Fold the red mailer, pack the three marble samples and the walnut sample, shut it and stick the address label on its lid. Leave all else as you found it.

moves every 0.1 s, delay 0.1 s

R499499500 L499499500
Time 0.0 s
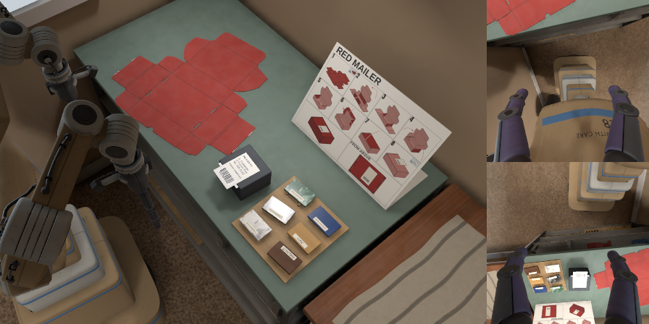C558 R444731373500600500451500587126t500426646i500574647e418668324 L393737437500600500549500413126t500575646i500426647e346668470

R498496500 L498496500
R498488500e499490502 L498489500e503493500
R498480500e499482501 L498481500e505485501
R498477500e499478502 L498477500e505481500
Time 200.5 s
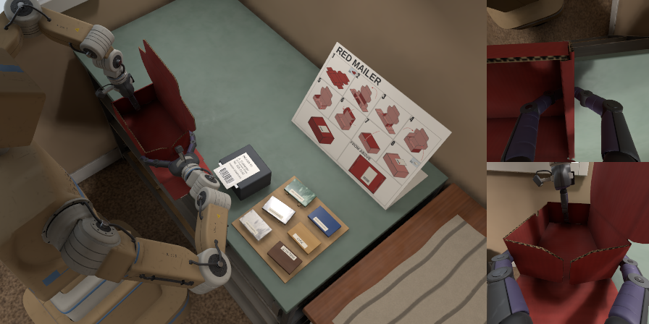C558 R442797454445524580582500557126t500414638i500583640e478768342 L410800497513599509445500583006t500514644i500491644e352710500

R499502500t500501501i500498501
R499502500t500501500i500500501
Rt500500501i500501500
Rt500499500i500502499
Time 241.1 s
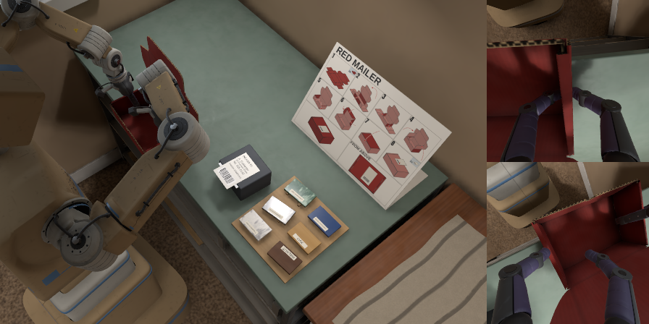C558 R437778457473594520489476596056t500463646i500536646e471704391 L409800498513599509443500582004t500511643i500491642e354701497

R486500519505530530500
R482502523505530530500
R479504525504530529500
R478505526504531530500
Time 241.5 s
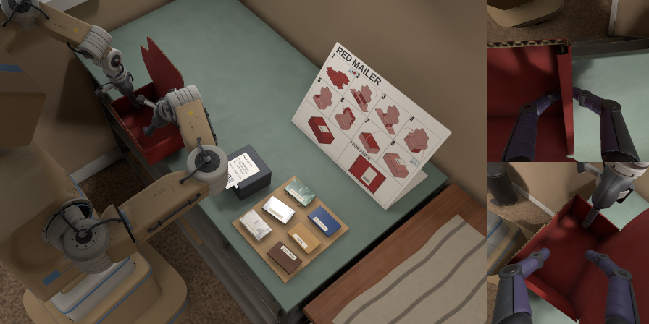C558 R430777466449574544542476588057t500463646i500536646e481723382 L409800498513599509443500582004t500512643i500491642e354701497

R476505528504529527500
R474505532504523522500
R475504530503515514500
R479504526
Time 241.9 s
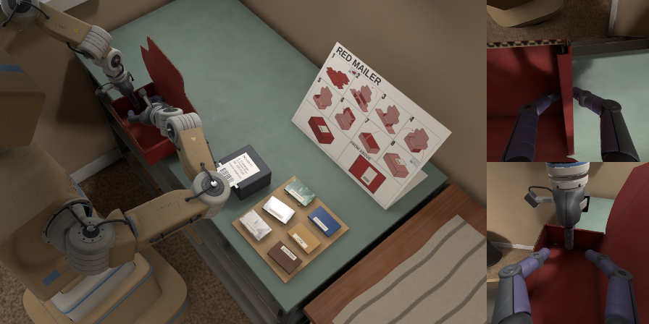C558 R419780482448549570580498560057t500463646i500536646e475747382 L409800498513599509443500582004t500512643i500491642e354701497

R487502516501502501500
R493501506
hold
hold
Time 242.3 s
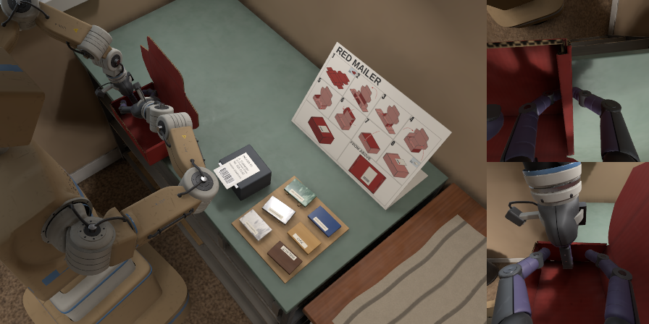C558 R415781488450547572582500557057t500463646i500536646e471748386 L409800498513599509443500582004t500512643i500491642e354701497

hold
R492501510 Lt500495498i500507498
R485502520 Lt500496499i500506499
R486502517 Lt500497499i500504499
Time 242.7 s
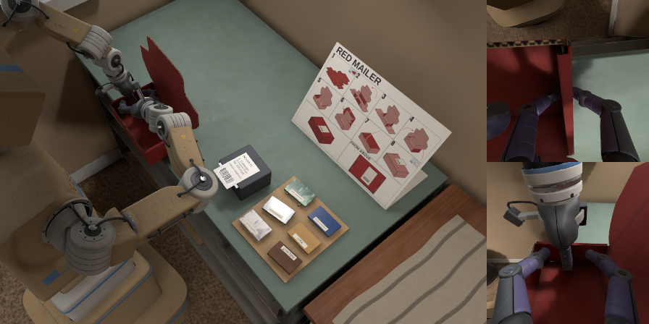C558 R414781490450547573582500557057t500463646i500536646e470748387 L409800498513599509443500582004t500512643i500491642e354701497

R492502509 Lt500498499i500504499
R497503503e492507503 Li500504499
R499505499e494510500 Lt500497500i500505499
R500507498 Lt500497500
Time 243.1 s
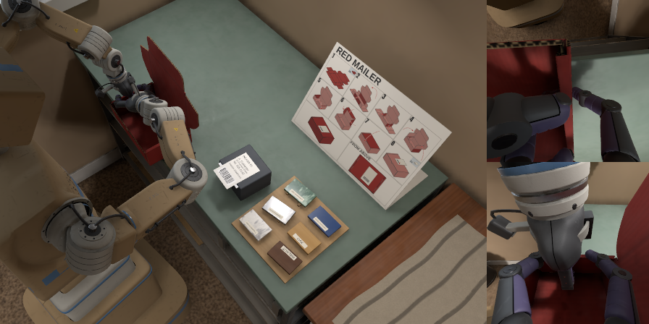C558 R410783495450547572582500557057t500463646i500536646e464750392 L409800498513599509443500582006t500512643i500490643e354702497

R500508498 Lt500498500i500504499
R501511497 Lt500497499i500505499
R501514496
R502516496
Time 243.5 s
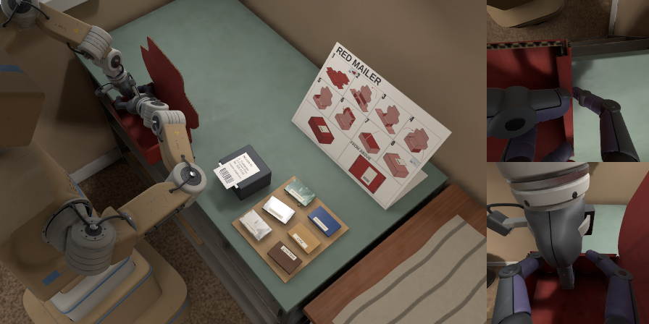C558 R409784495449545573582500557057t500463646i500536646e463751391 L409800498513599509443500582006t500512644i500490644e354702497

R502517496t500500501 Li500506498
Ri500499501
R501517496
hold
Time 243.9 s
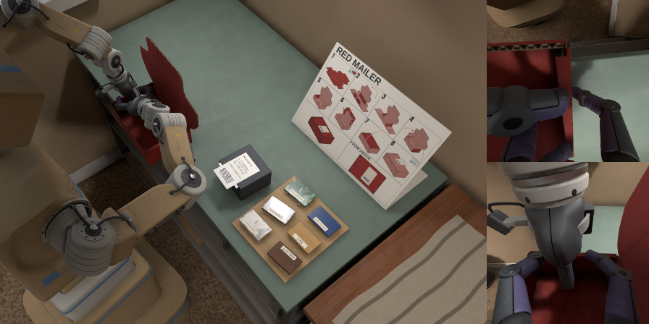C558 R410784495448544574582500557057t500463646i500536646e463752391 L409800498513599509443500582006t500512644i500490644e354702497

hold
Ri500499501
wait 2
Lt500498500i500503499
Lt500499500i500501500
Lt500502500i500498500
Lt500504500i500496500
hold
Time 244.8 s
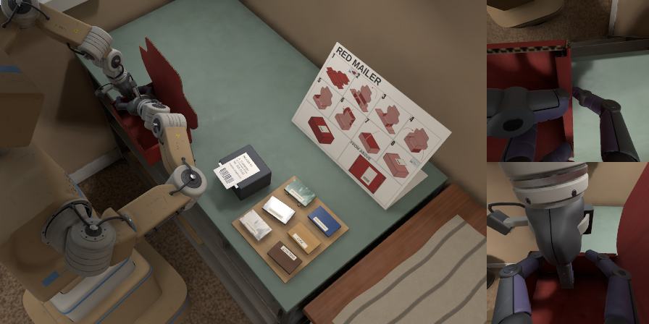C558 R410784495449543574582500557056t500463646i500536647e463752390 L409800498513599509443500582008t500513645i500489644e354702497

hold
Lt500503500i500496501
Lt500503501i500495502
Lt500503501i500495502
Lt500502501
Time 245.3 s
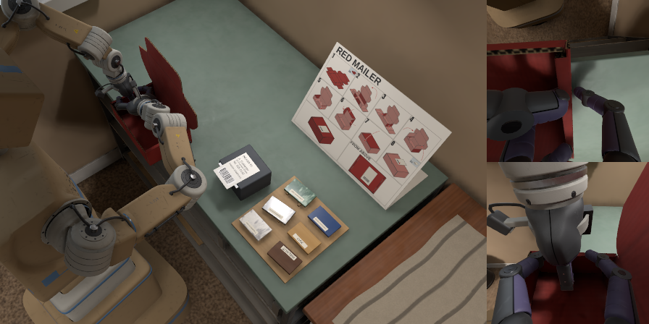C558 R410784495449543574582500557056t500463646i500536647e463752390 L409800498513599509443500582019t500518645i500483646e354702497

hold
Rt500501501 Li500499500
Lt500501500
Li500499500
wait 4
L499499501
hold
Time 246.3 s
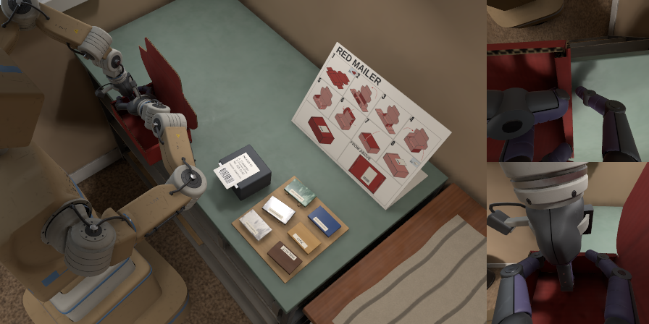C558 R410784495448543574582500557056t500464647i500536647e463752390 L409800498513599509443500582024t500520646i500480646e354702497

Rt500500499
Ri500499500
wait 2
R501518496
R500519497t500501501
hold
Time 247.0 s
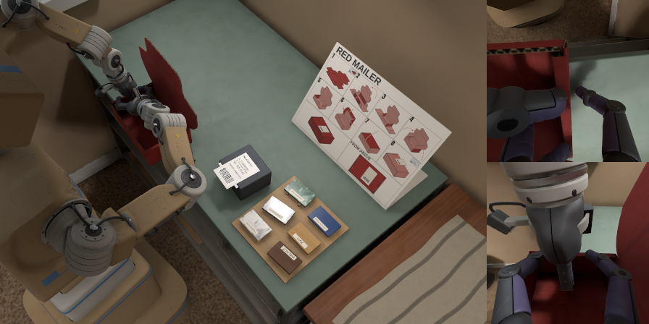C558 R410784495449543574582500557057t500463645i500536646e463752390 L409800499513599509443500582024t500520646i500480646e354702497

R500520497
Ri500499501
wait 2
R500514497
R500508497
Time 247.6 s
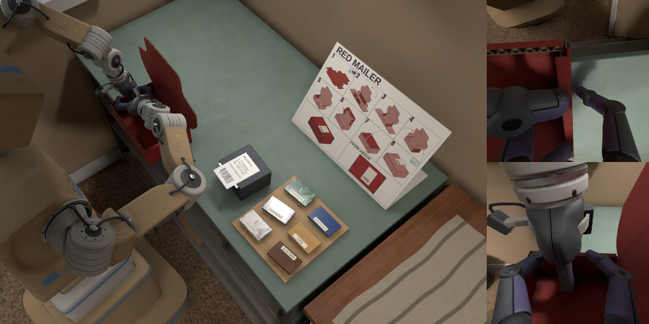C558 R410784495448543574582500557057t500463646i500536646e463752391 L409800499513599509443500582024t500520646i500480646e354702497

R500502498
R499497498
R499493498
R500489497t500501500
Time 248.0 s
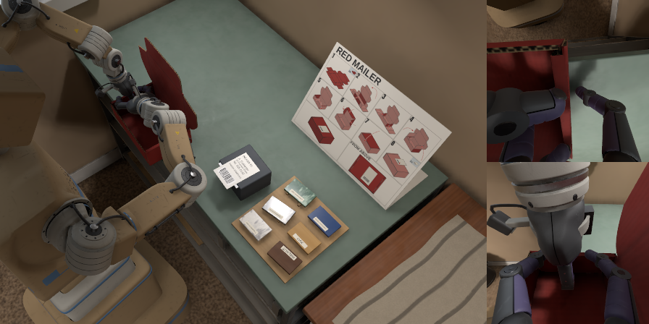C558 R410784495450547573582500557056t500463646i500535647e464751391 L409801499513599509443500582024t500520646i500480646e354702497

hold
R500497498i500501500
hold
Rt500499500
R502498495t500495500i500505500 Lt500496500i500504500
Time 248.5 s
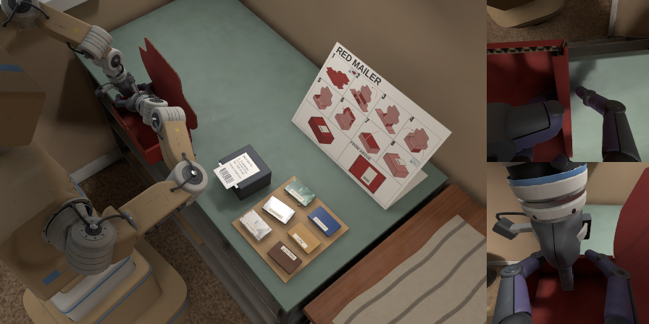C558 R410781495450547573582500557055t500464646i500536647e464750391 L409800499513599509443500582024t500520646i500480646e354702497

R515494476t500483500i500517500e521501481 L500499498
R529490455t500481500i500519500e537502463 L501499497t500496500i500504500
R531488443500496497500i500515499e540497456 Lt500496500i500504500
R527488440500492492500 Lt500496500i500504500
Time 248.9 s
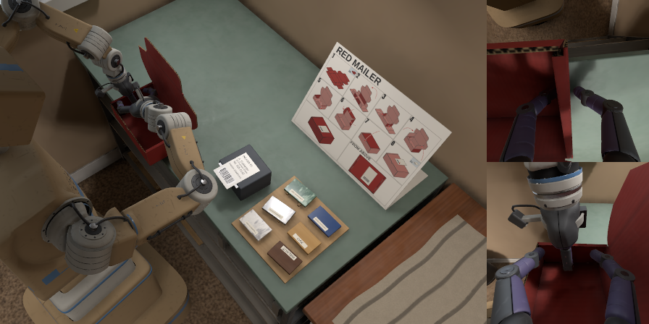C558 R416779485450547573583500556082t500450647i500548648e473750383 L409800499513599509443500582017t500517646i500484646e354702497

R523489439500487488500 L499499499t500496500i500504500
R519492439499484485500 Lt500496500i500504500
R517493437499483483500 Lt500496500i500504500
R517494436499482483500 Lt500499500i500501500
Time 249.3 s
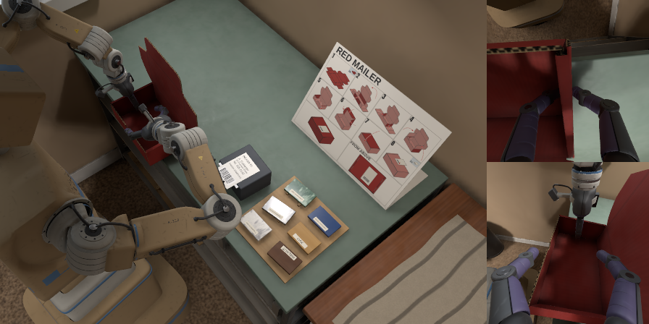C558 R427775459448556565571486569095t500444646i500555647e487744365 L409800498513599509443500582009t500513646i500487647e354702497

R520494439498481483500e516469467 Lt500489495i500517492
R526494440497480481500 Lt500477487i500533480
R537495449496480481500 Lt500470481i500541469
R547496459494480481500 L500499499i500540471
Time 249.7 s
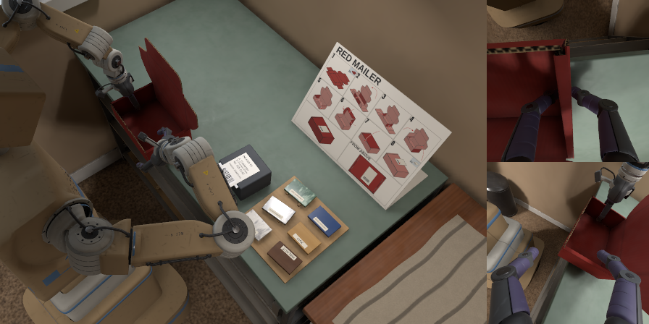C558 R436774431450571550545471585096t500444646i500556646e494732348 L410800498513599509443500582004t500510645i500490646e354702497

R554496465493479480500e503457490 L506499497i500540471
R555496470493480481500e499451494 L513499494500499500500
R557495471493481481500e496452497 L520499491500498500500
R557496470493481481500e493454499 L527499488500497500500
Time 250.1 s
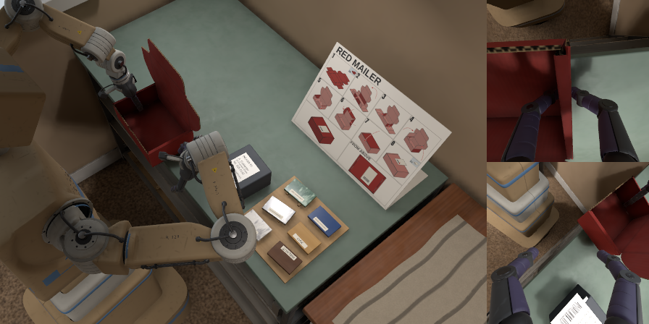C558 R459773415460587530509471595096t500444646i500556646e495716341 L413800497513599509443500582002t500509645i500491645e357702496

R557497470495481481500e491458497 L530498486500497499500
R557497469496481481500e490463494 L529498487501497499500
R556498468498482482500e491473491 L522499490
R556498467499482482500 L515499493500499500500
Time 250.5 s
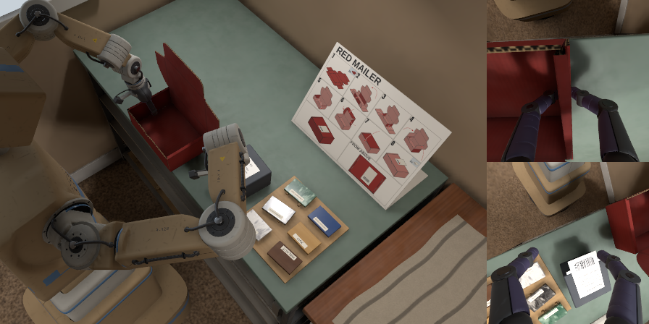C558 R484773401479596515475479595096t500444646i500556646e492698337 L425800492512599509439500579002t500509645i500491645e368705488

R556499466500482483500 L507499496
R555500466500482483500
R554499466500483483500
R552499467500483484500
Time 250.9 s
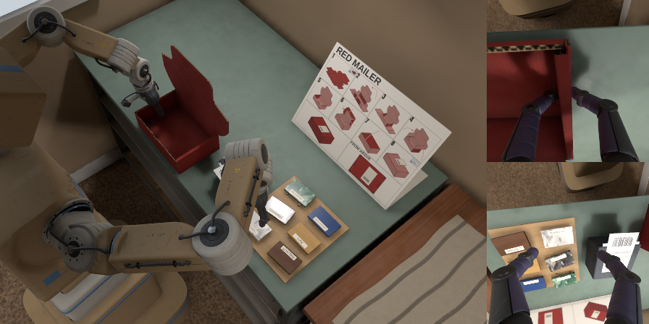C558 R509773387498599513447488584096t500444646i500556646e490696328 L430801490512599509439500579002t500509645i500491645e372706485

R541499474500486487500 L498498500
R527499482500491490500
R513498492
hold
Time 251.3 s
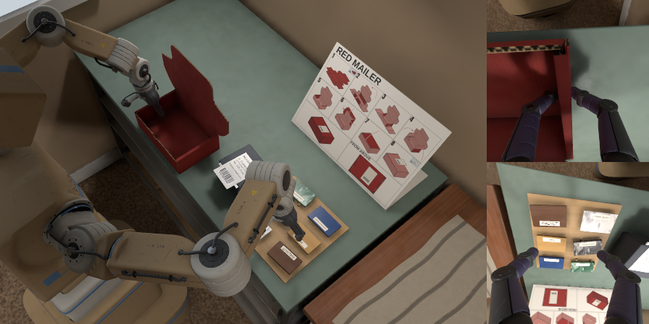C558 R528774375514598515429499571096t500444646i500556646e490699320 L430800490512599509439500579002t500509645i500491645e372706485

hold
hold
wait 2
R498498500
R497498501 L498498500
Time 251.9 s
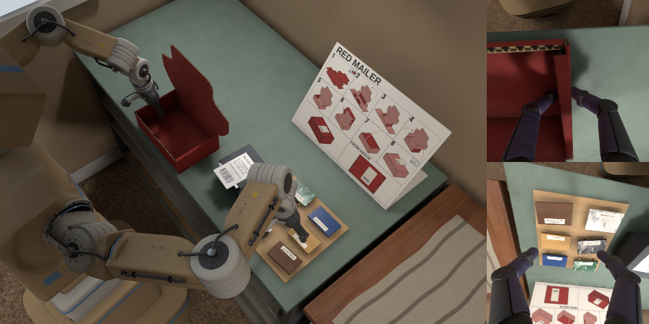C558 R529774375515598515430500571096t500444646i500556646e490699320 L430800490512599509439500579002t500509645i500491645e372706485

hold
R498498500 L498499500
hold
hold
Lt500485492i500523488
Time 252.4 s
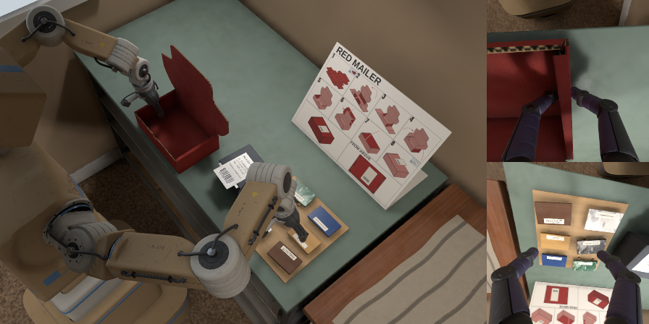C558 R529774375515598515430500571096t500444646i500556646e490699320 L430800490512599509439500579002t500509645i500490645e372706485

Lt500501500i500501500
Lt500502500i500498500
Lt500504500i500496500
Lt500510500i500489500
Lt500512500i500488500
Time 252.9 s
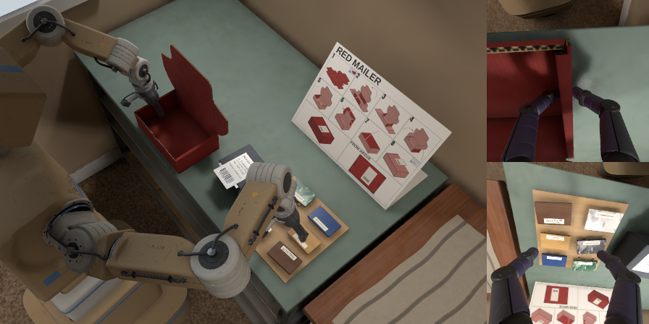C558 R529774375515598515430500571096t500444646i500556646e490699320 L430800490512599509439500579010t500514645i500487646e372706485

Lt500508501
Li500496501
hold
hold
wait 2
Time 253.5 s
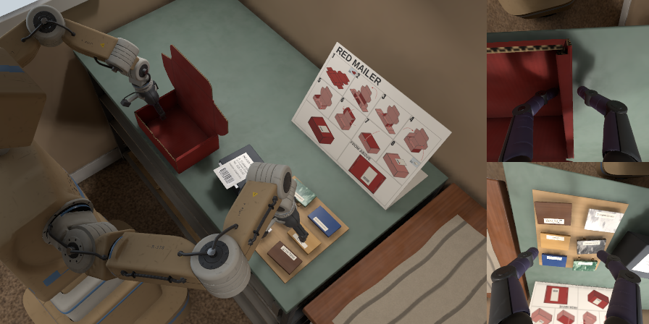C558 R529774375515598515430500571096t500444646i500556646e490699320 L430800490512599509439500579030t500523646i500477647e372706485

L498484500
L498459500
L494444503500494499500
L487447509498484499500
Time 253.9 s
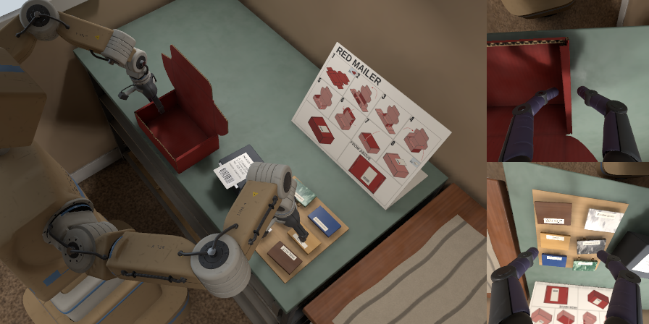C558 R529774375515598515430500571096t500444646i500556646e490699320 L429786490512599510436500577030t500523646i500477647e368697485

L481456517496475499500
L476468522495468499500e481485507
L474475524495465499500
L473477524495463499500e481490507
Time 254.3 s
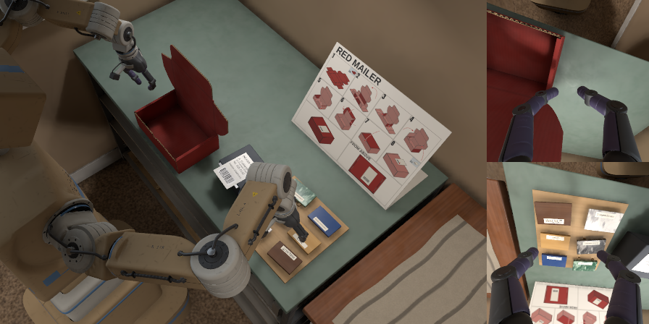C558 R529774375515598515430500571096t500444646i500556646e490699320 L421772498511599509412505547030t500523646i500477647e361691488

L473479524495463498500e481490506
L472480524495464498500e481488504
L473480524495464498500e483490503
L473479525495463498500e485490502
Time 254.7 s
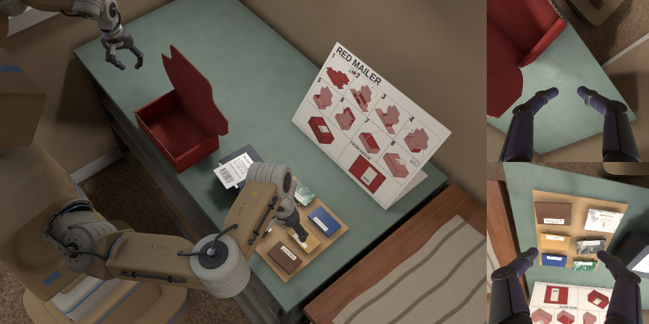C558 R529773375515598515430500571096t500444646i500556646e490699320 L410763509510599507401510493030t500523646i500477647e351686491

L472480524495464499500e487492501
L472480524495464499500e489492499
L473480524495463498500e490493499
L473479524495463498500e492493498
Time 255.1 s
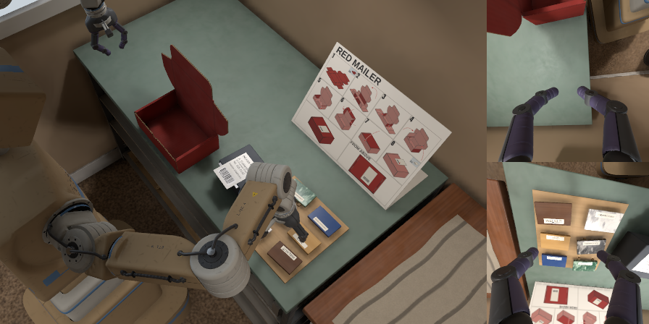C558 R529774375515598515430500571096t500444646i500556646e490699320 L399755519509600504420510441030t500523646i500477647e343681492

L476482520496469499500e496495498
L483488514497479499500e500498499
L489493508498487500500
L495497503500494500500
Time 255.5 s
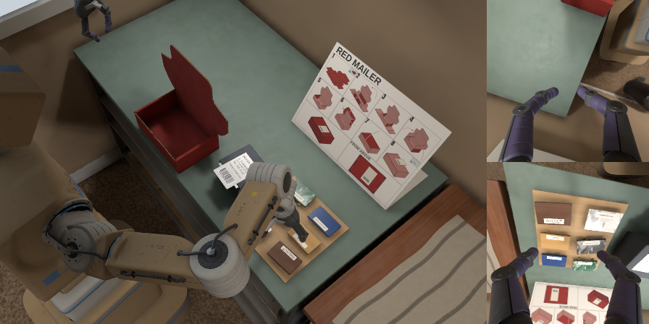C558 R529773375515598515430500571096t500444646i500556646e490699320 L390748527510599501450506413030t500523646i500477647e339679492

hold
L498499499
L498499499500501500500
hold
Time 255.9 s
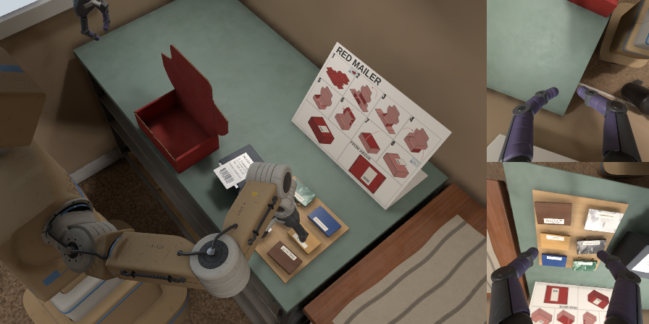C558 R529774375515598515430500571096t500444646i500556646e490699320 L390748528510599502453507412030t500523646i500477647e339679492

hold
B500504498
B502516493
B504531487
